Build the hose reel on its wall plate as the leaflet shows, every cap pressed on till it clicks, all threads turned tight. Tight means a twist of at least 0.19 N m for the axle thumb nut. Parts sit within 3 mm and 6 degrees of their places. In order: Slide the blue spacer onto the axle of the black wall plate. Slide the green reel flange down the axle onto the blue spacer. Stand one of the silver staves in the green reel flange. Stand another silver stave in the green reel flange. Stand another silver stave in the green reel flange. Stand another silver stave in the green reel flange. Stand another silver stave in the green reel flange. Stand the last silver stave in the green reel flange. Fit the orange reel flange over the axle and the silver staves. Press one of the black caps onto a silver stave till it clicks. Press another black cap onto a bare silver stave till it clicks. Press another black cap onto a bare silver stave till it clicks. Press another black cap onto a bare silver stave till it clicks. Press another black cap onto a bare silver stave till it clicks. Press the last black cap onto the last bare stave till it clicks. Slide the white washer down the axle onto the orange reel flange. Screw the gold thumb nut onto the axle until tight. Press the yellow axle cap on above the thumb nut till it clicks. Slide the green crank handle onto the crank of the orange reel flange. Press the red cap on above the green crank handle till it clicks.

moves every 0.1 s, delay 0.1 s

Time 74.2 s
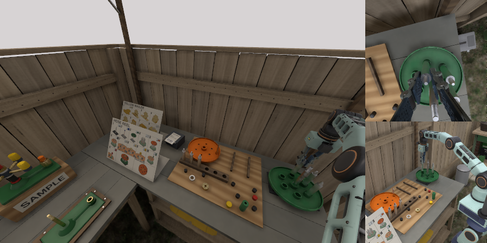C534 R664635353501600501591500459020e604556288

R498509497
R499513499
R500515500
R500514500
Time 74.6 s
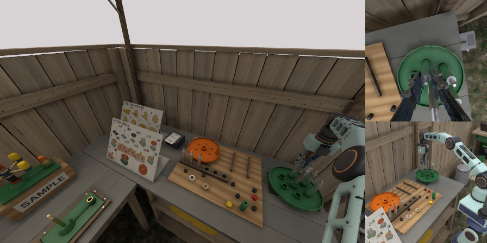C534 R663639352501600500591499459020e604555288

R500509500
hold
hold
hold
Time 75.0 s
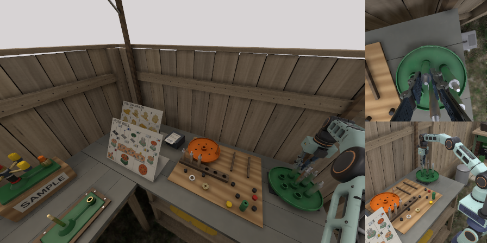C534 R663642352501600500591499459020e604556288

hold
R500500500500500500516
hold
hold
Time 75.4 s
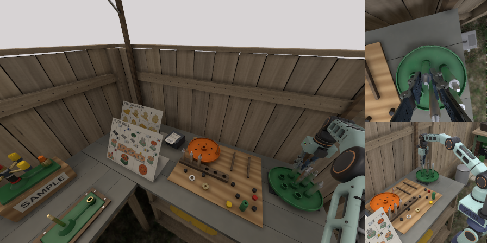C534 R663642352501600500591499459023e604556288

hold
hold
hold
hold
R500485500
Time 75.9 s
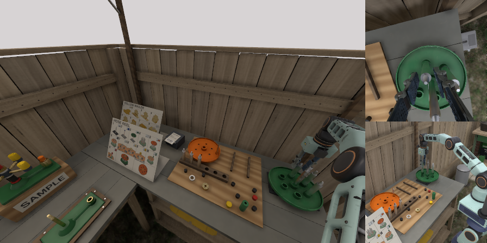C534 R663642352501600500591499459036e604556288

R499470500
R496458500500499500500
R491455501500497500500
R478457503499496500500
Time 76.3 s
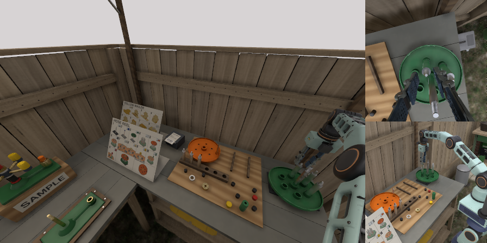C534 R663632352501600500591499459036e603553287

R464465505499496500500
R453478507500496500500
R447490508500496500500
R445498508500496501500
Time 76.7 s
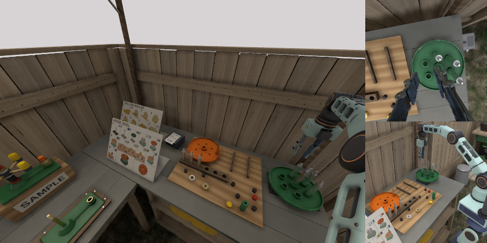C534 R649616354501600500594499465036e594539285

R444501509500496501500
R445504508500496501500
R445505508499496501500
R445506508499496500500
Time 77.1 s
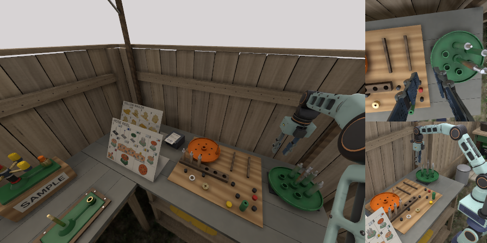C534 R625617358501600500596499471036e582528282

R445507509500495500500
R445508508500495501500
R446509508500496501500
R447509508500496501500
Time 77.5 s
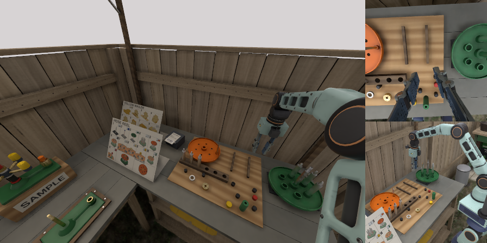C534 R601619361501600500597499477037e572523282

R446509508500496501500
R446509508500496500500
R446510508500496500500
R446510508500496501500
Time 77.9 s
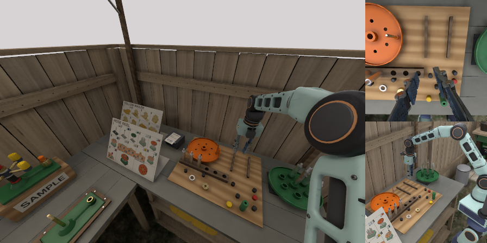C534 R578624365501600500599499483036e563521283

R446510508500495501500
R446510508500495501500
R446510508500496500500
R447511508500496500500
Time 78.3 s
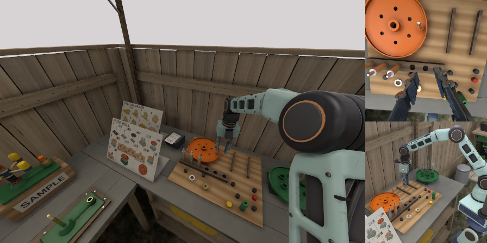C534 R554628368500600500600500490036e555523287

R448512508500496501500
R458513507500496501500
R470513505
R484508503
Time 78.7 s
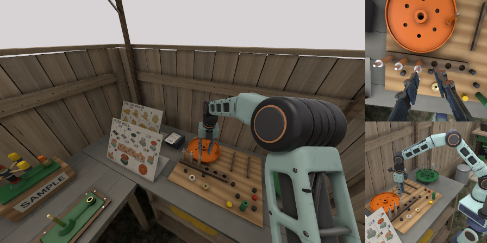C534 R533633371500600500600500496036e547527292

hold
hold
hold
R501504500500499500500
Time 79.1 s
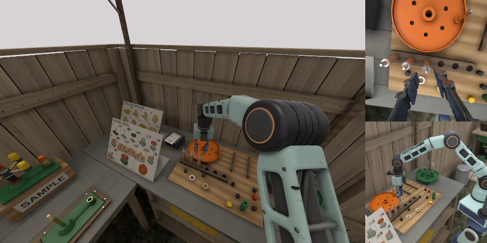C534 R529635372500600500600500496036e545528293

R501509500
R501518500
R500524500
R500528500
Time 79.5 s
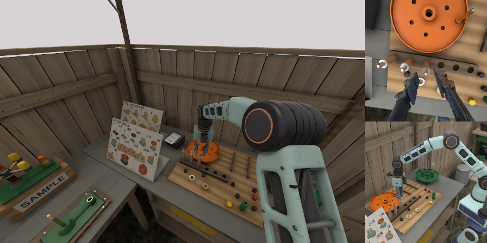C534 R529639372500600500600500497037e545530295

R500525501
R500516500
R500505500
hold
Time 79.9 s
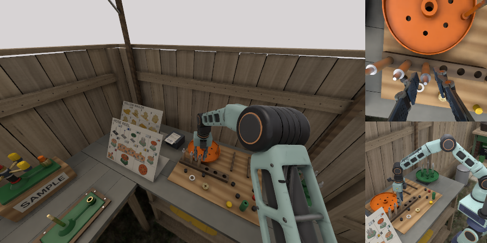C535 R529649372500600500600500497036e545534298

R500500500500500500464
hold
hold
hold
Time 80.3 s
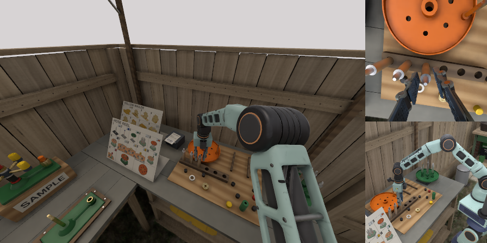C534 R529649372500600500600500497030e545534298

hold
hold
hold
hold
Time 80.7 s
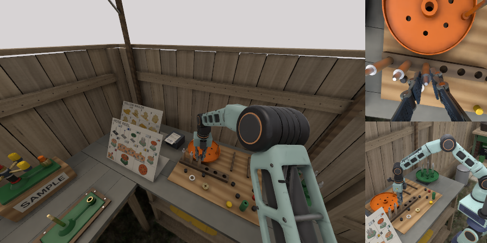C534 R529649372500600500600500497020e545534298

R500488500
R501476500
R502466499501501500500
R506462497500502500500
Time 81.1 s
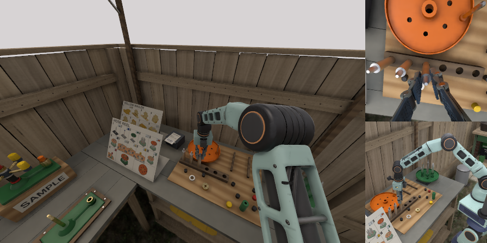C534 R529644372500600500600500497020e545531296

R517461493500503500500
R530465489500504500500
R542476484500505500500
R548488482499505501500
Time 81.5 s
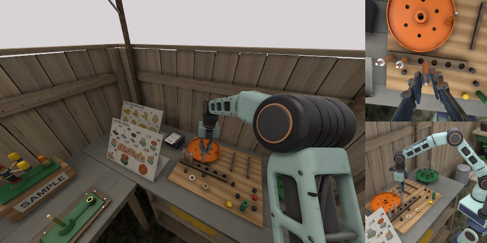C534 R537628370500600501600500493020e548523288

R550497481499504500500
R550500481499504500500
R550501481500504500500
R550502481500504499500
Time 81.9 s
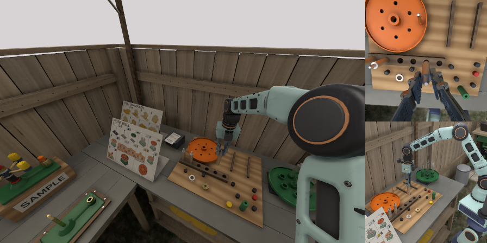C534 R558625361499600500599501486020e556518281

R550502481500504499500
R550503481500505499500
R550503481499505500500
R550503482499504500500
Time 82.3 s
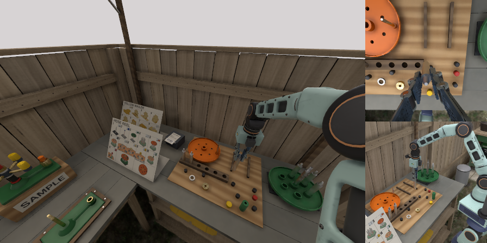C534 R579626353500600501598500480020e563516275

R550503482500504500500
R550503481500504499500
R550503480500504499500
R550503481500504499500
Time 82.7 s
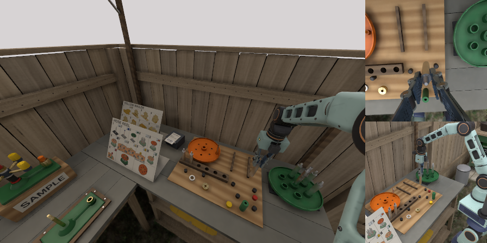C534 R601628345499600500596501474020e571516273

R550504482500505500500
R550504482500505500500
R550504481500504499500
R550504481500504499500
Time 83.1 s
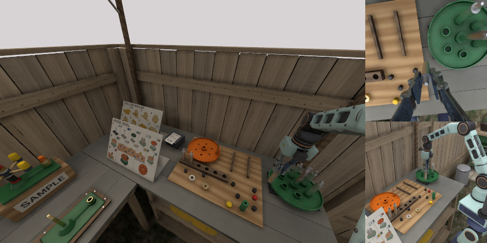C534 R623629337499600500594501467020e579519271

R550505481500504499500
R548507482500504500500
R539508485501503500500
R529509489501503499500
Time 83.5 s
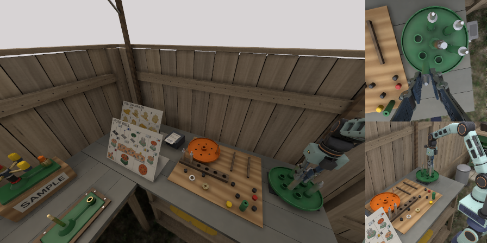C534 R644632329499600500592501462020e589524271

R515506495
hold
hold
hold
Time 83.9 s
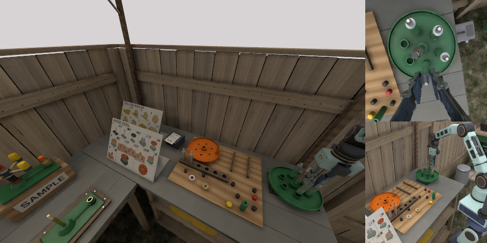C534 R652634326500600501591501459020e594526270

R498502498499500500500
R497506497498500500500
R498510497
R500513499
